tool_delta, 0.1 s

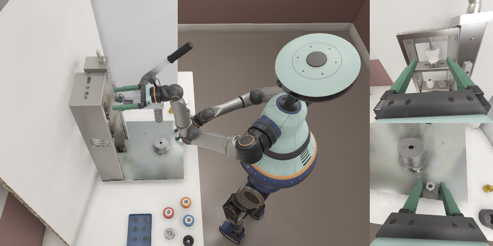R -17 1483 979, -69 72 -8, -12 -1 99, 45. L -248 963 799, -99 9 -8, -8 1 100, 80. Camera 2372, 2 81 58, 100 -2 0

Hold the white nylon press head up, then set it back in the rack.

R499500499500500500460 L500500500
